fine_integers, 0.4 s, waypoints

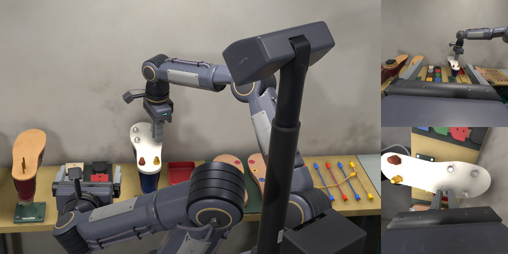R 606 -148 184, 0 0 -100, 98 -21 0, 15. L 321 224 373, 81 -59 -7, -59 -81 2, 110. Base. Camera -707 751 1207, 67 -52 -53, -60 -80 4
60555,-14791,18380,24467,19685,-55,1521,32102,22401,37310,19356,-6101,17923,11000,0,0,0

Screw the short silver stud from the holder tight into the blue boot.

60579,-14763,18589,28155,13954,-80,22,32148,22400,37299,19350,-6102,17928,11000,-3,-2,0
